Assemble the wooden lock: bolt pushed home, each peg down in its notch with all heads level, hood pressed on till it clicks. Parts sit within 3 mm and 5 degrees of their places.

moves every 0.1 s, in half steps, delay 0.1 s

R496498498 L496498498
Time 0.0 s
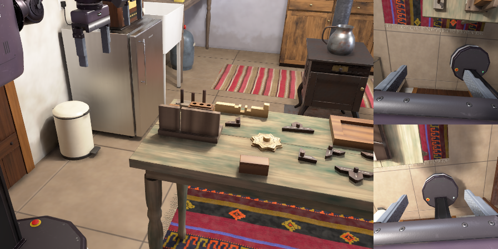C529 R445572470500600500471500404110e368486435 L454575594500600500472500404110e377499594

B500501497
B501505489
B503509479
R500500500 L500500500 B505514469
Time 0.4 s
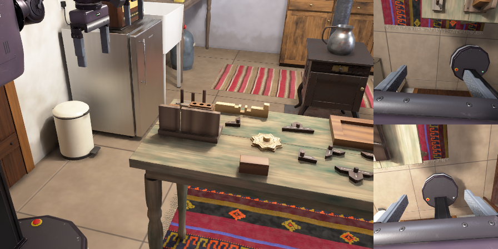C529 R444572468500600500468500405110e367486436 L457575592500600500468500405110e382499594

B506518459
B507522450
B508525442
B510528435
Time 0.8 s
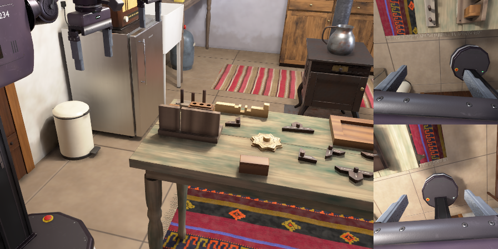C529 R446572460500600500455500411110e364486440 L477575581500600500455500411110e402499594

B511530430
B511531426
B512533423
B512534422
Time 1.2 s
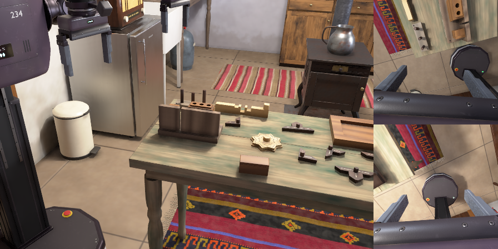C529 R444572448500600500436500423110e360486446 L502575558500600500436500423110e432499588

B512533423
B512532424
B512531427
B511530431
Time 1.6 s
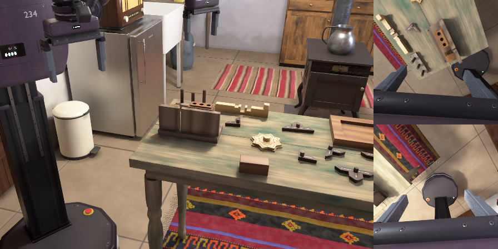C529 R440572436500600500420500440110e358486454 L522575530500600500420500440110e461499575

B509527437
B508524444
B507520452
B505517461
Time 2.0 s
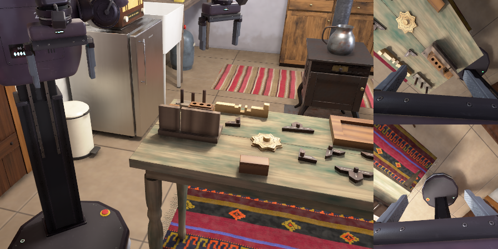C529 R435572428500600500411500455110e357486460 L532575506500600500411500455110e480499561

B504513471
B503508481
B501503491
hold
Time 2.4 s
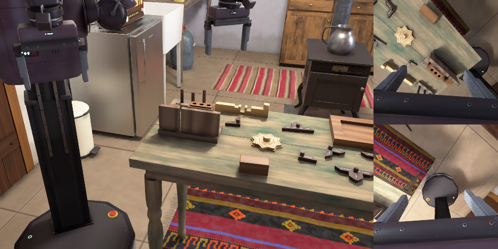C529 R433572425500600500408500461110e357486462 L535575497500600500408500461110e486499556

hold
hold
hold
hold
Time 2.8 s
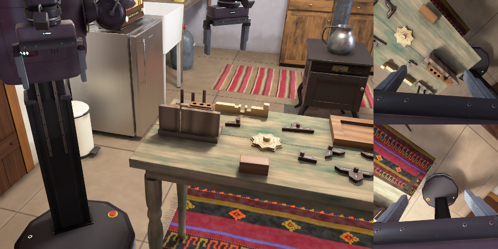C529 R433572425500600500408500461110e357486462 L534575497500600500408500461110e486499556

hold
hold
hold
R496500501 L496500501
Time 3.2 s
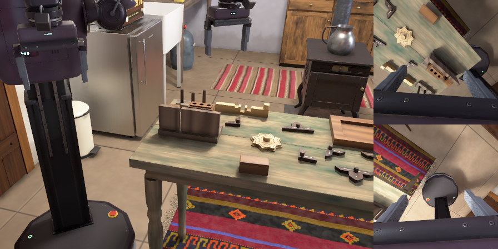C529 R433572425500600500408500461110e357486462 L535575497500600500408500461110e486499556

R497512503e506516498 L497512503e503514495
R498528501e506532498 L498528501e503530495
R498542501e506542498 L498540501e505540496
R497550500e507544496 L497548500e507544499
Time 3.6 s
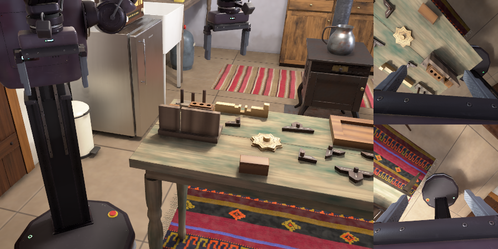C529 R433578425500600500408500461110e358491462 L535581497500600500408500461110e486505556

R496548501e506544495 L496546501e506544498
R497538503e504542499 L497538503e502540496
R497538503e504542499 L497536503e502540496
R496538501e506542498 L496538501e503542495
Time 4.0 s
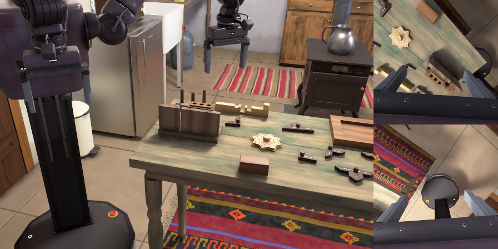C529 R433588425500600500408500461110e358500461 L535591497500600500408500461110e487514556

R496538501e504542499 L496538501e503540495
R498530501e504540502 L496530501e499536493
R498516501e503530503 L497514503e496524493
hold
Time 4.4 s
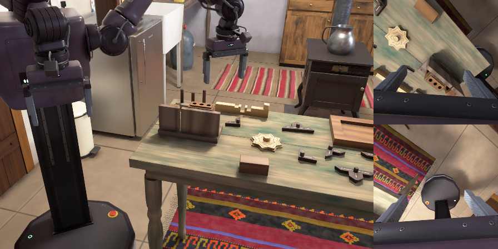C529 R433595425500600500408500461110e358508462 L535598497500600500408500461110e486522556

hold
R496498501
L497500500
L497500500500500500460
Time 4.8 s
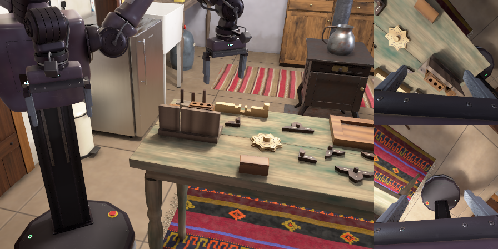C529 R433595425500600500408500461110e358508462 L535597497500600500408500461110e486521556

L499502511500498500460
L502508530500494500460
L506514553500490500500
L509520574500486500460
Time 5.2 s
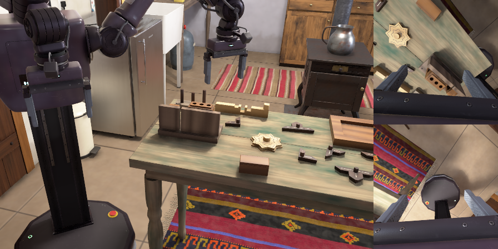C529 R433595425500600500408500461110e358508462 L536600503500600500410500457093e485523560

L512524587500484500460
L512528593500484500465
L512528593502484499500
L513526592502482499500e476508534
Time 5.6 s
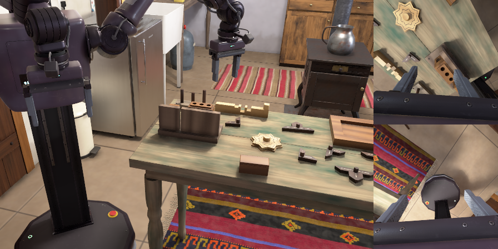C529 R433595425500600500408500461110e358508462 L539606523499600500416499446060e481527571

L512526590502482499500e477506528
L512526587502484499500
L509520572500486500500
L505514551500490500500
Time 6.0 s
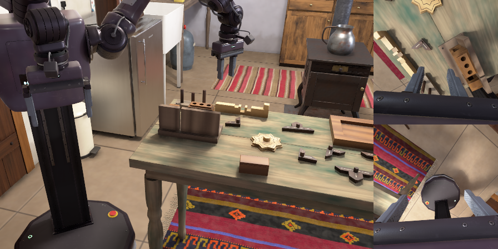C529 R433595425500600500408500461110e358508462 L542612541499600500423499436044e476529577

L502508530502494499500
hold
hold
hold
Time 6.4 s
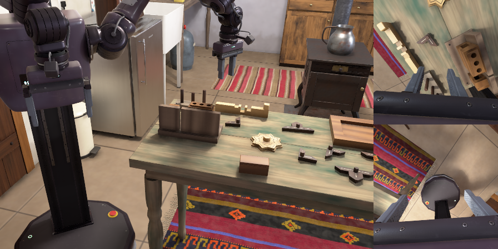C529 R433595425500600500408500461110e358508462 L542613545500600500425500434044e475529578

hold
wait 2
L496496501
hold
hold
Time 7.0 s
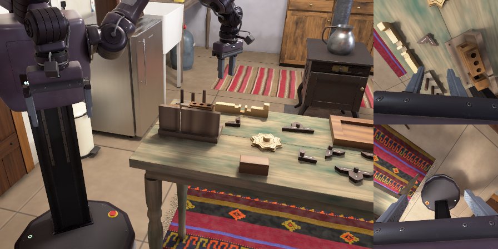C529 R433595425500600500408500461110e358508462 L542613545500600500425500434044e475529578

hold
L508508509500496500500
L522520516500488500500
L539534524500480500500
L553546531500474500500
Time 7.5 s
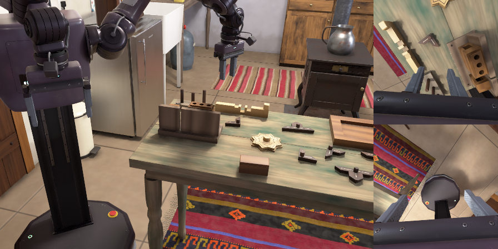C529 R433595425500600500408500461110e358508462 L546616547500600500429500430044e479532577

L561554537499468498500
L564556540499466498500
L564556540500468500500
L564556537502468499500
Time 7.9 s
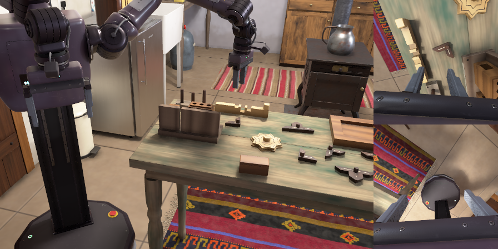C529 R433595425500600500408500461110e358508462 L560628555499600499448499415044e491540574

L563554536500468497500
L557548535500470497500
L544536526502478499500
L527524519502484499500
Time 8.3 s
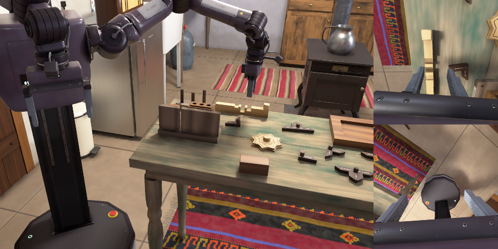C529 R433595425500600500408500461110e357508462 L573640563499600500468500405044e501550568

L512510511
hold
hold
L497498500
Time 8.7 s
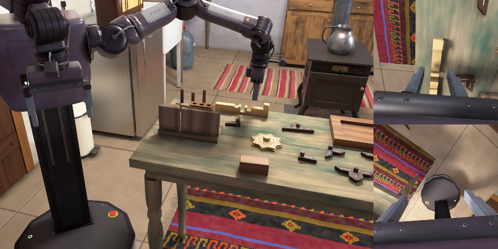C529 R433595425500600500408500461110e357508462 L576642565500600500473500404044e502552567

L502500499
L519502494
L533506490
L534512487
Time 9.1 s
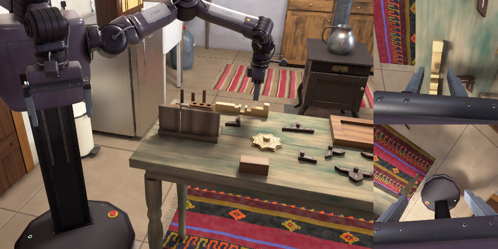C529 R433595425500600500408500461110e358508462 L579643564500600500473500404044e506555563

L529512491
L526510493
L517522496e517516464
L506542498
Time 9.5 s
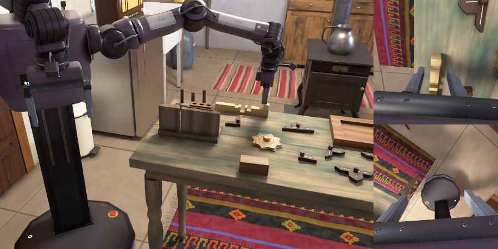C529 R433595425500600500408500461110e357508462 L587646562500600500473500404044e511561554

L499554498
L498552501
L496536501
L494514502
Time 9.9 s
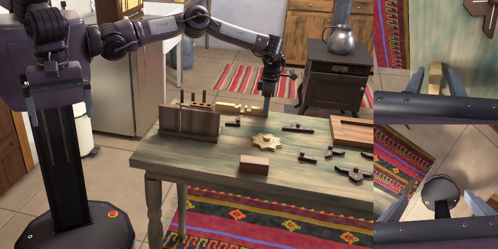C529 R433595425500600500408500461110e357508462 L588657561500600500473500404044e513567553

L494500500499500498500
hold
hold
hold
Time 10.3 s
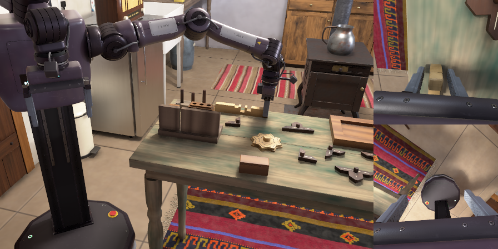C529 R433595425500600500408500461110e357508462 L588658561500600500473500404044e513567553

hold
L491496502
L490496501
hold
hold
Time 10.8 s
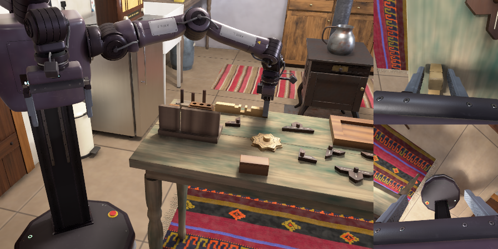C529 R433595425500600500408500461110e357508462 L588658561500600500473500404044e513567554

hold
L493498501500500500460
L493498501500500500460
L494496502500500500460
L494496502
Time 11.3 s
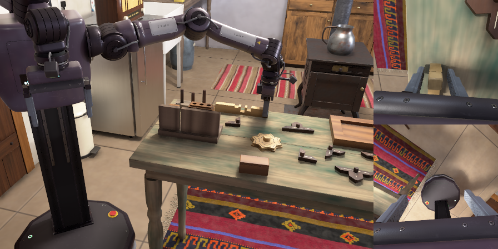C529 R433595425500600500408500461110e357508462 L587659561500600500473500404044e513567553

hold
L493498501499500498472
hold
hold
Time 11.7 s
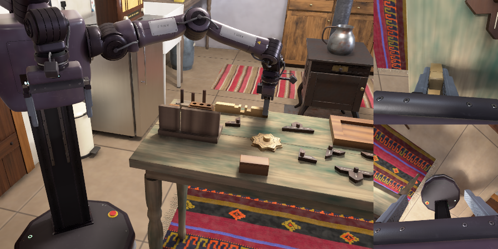C529 R433595425500600500408500461110e357508462 L587658561500600500473500404022e513567554

L496492501
L496480501
L493464501500500500500
L492450499
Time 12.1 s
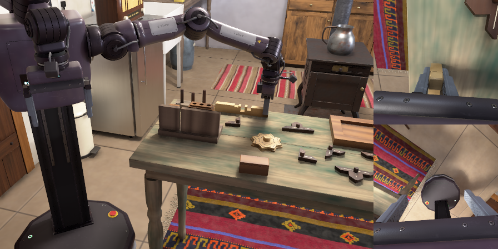C529 R433595425500600500408500461110e357508462 L588656561500600500473500404022e512565554

L491446502
L491456502
L493472501
L493486501
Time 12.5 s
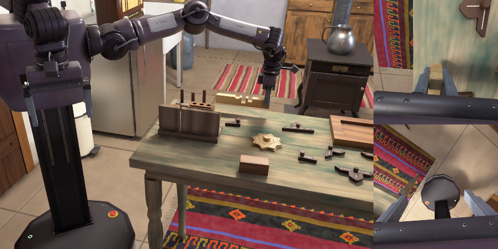C529 R433595425500600500408500461110e357508462 L588647561500600500473500404022e511561554

hold
hold
hold
L491496484
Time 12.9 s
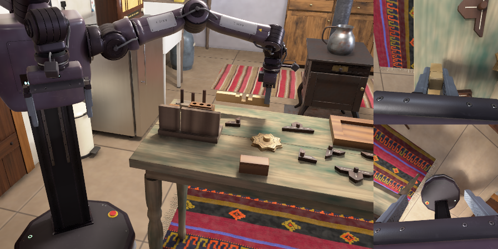C529 R433595425500600500408500461110e357508462 L588646561500600500473500404022e511560554

L491496463
L492496438
L490496418
L488494407
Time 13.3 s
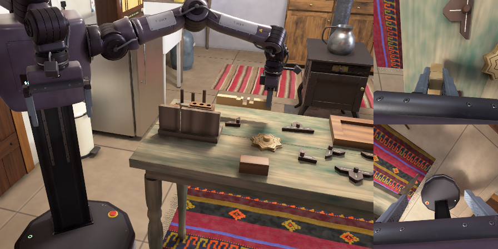C529 R433595425500600500408500461110e357508462 L587646548500600500473500404022e512558551

L488494404
L490496406
L491494404
L491494404
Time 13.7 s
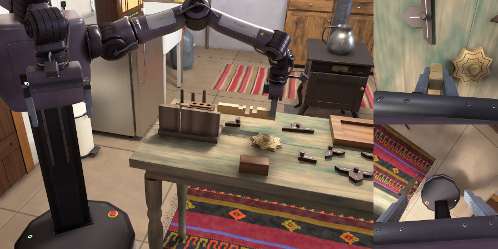C529 R433595425500600500408500461110e357508462 L587645527500600500473500404022e513555543

L491494407
L490496424
L486498444
L479504470
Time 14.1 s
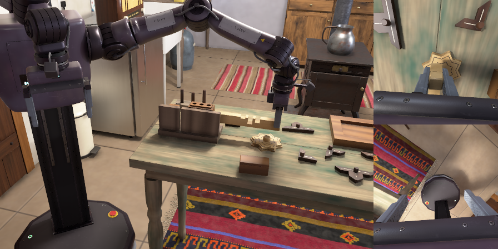C529 R433595425500600500408500461110e357508462 L585645509500600500473500404022e514554533

L475506490
L482504500
hold
hold
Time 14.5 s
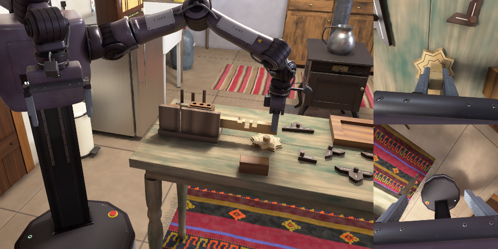C529 R433595425500600500408500461110e357508462 L582647508500600500473500404022e513554536

hold
hold
hold
L495494504
hold
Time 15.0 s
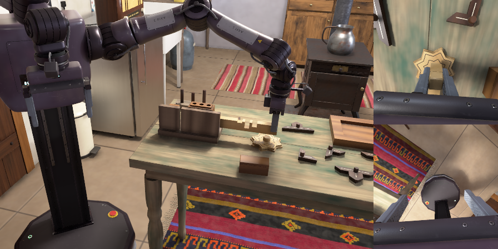C529 R433595425500600500408500461110e357508462 L582647508500600500473500404022e513554536

L495496504
hold
hold
hold
L488496505
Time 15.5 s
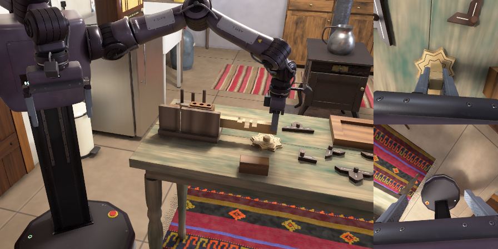C529 R433595425500600500408500461110e357508462 L582647508500600500473500404022e513554536

L480496507
L478496508
L480496507
hold
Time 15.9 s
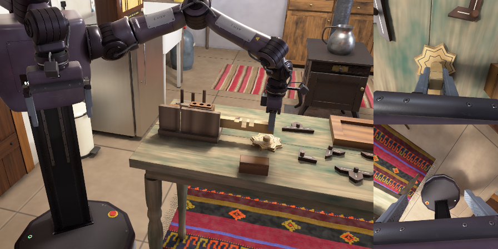C529 R433595425500600500408500461110e357508462 L579647509500600500473500404022e513554541

L491496502
hold
hold
hold
hold
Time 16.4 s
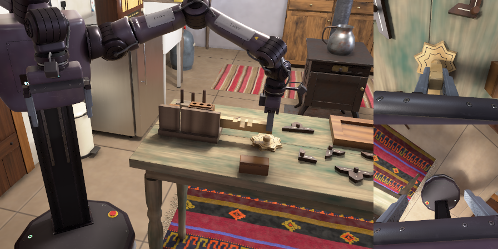C529 R433595425500600500408500461110e357508462 L579647509500600500473500404022e513554541

L478496508e496494511
L461496513e492494533
L446496517e485490547
L435496522501500502500e481486551
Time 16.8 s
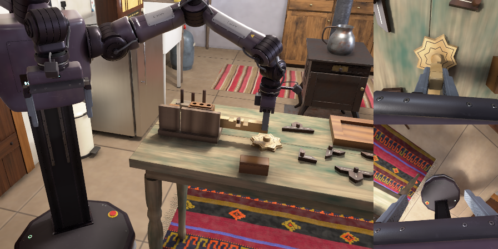C529 R433595425500600500408500461110e357508462 L572647511501600500473500404022e510552549

L429496522e478484551
L430498520e475480545
L430498520e472474538
L429498522
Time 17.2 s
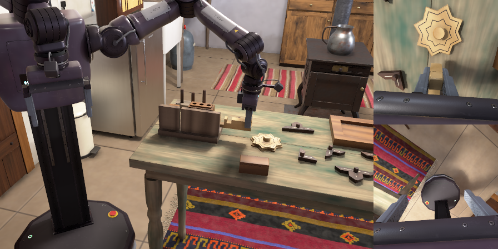C529 R433595425500600500408500461110e357508462 L557647515501600500473500404022e504546560

L436498521
L446498517
L454498514
L462496511
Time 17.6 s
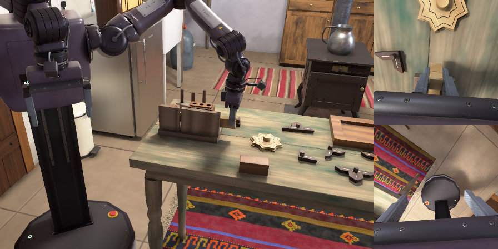C529 R433595425500600500408500461110e358508462 L545647519500600500473500404022e498542566

L471496509
L477498507
L485498505
hold
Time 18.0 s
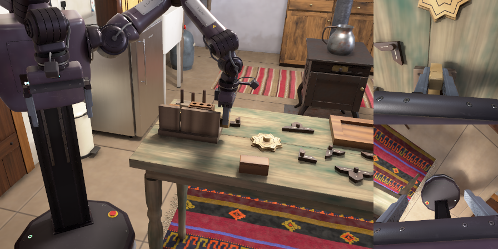C529 R433595425499600500408500461110e358508462 L542647520500600500473500404022e496540568

hold
hold
L490498504500500500522
L493498504
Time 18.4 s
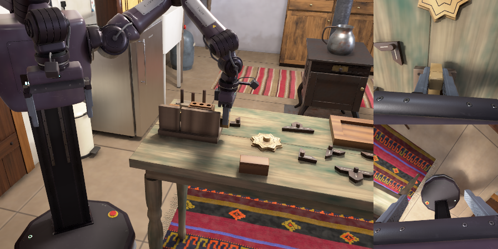C529 R433595425500600500408500461110e357508462 L542647520501600500473500404022e495540568

hold
hold
hold
hold
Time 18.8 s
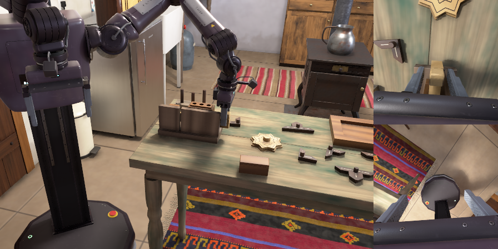C529 R432595425500600500408500461110e357508462 L541647520500600500473500404044e495540568

hold
hold
hold
hold
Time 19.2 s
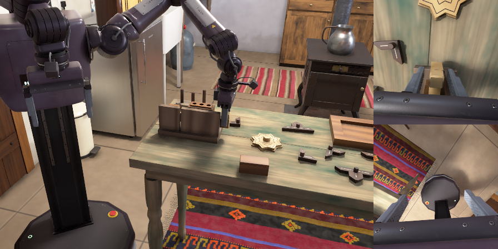C529 R433595425500600500408500461110e358508462 L541647520500600500473500404044e495540568

hold
L500498500
L500500497
hold
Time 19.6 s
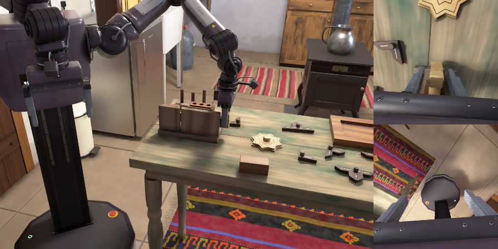C529 R433595425500600500408500461110e358508462 L541647520500600500473500404044e496541568

hold
hold
L497476503
L498450501
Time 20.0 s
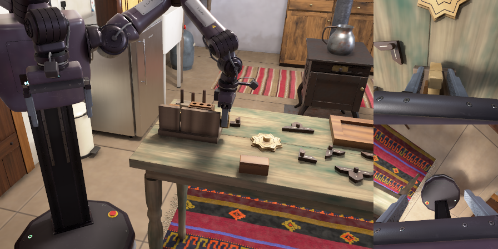C529 R433595425500600500408500461110e358508462 L542645520500600500473500404044e495540568

L498422501
L496408501
L496418501
L497442500
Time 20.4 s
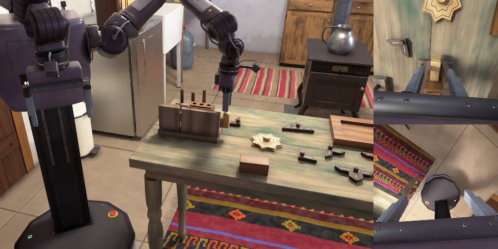C529 R433595425500600500408500461110e358508462 L541628520501600500473500404044e489534570

L498470501
hold
hold
hold
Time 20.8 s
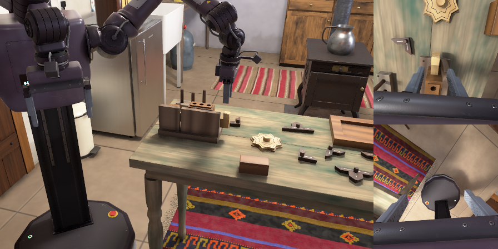C529 R433595425500600500408500461110e358508462 L542625520500600500473500404044e488532569

hold
B504495505
B512487513
B520478522
B528470529
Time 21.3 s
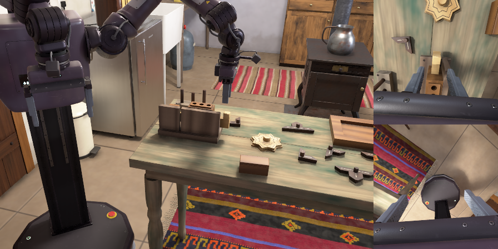C529 R434594423499600500409499459110e357508455 L540625520500600499475500403044e484532567

B534464536
B539459542
B543456545
B545454547
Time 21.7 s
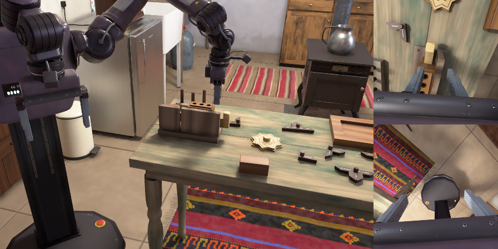C529 R436595407500600500414500448110e357508429 L530624516500600500487500401044e468532556

B543455546
B541457544
B538461540
B533466535
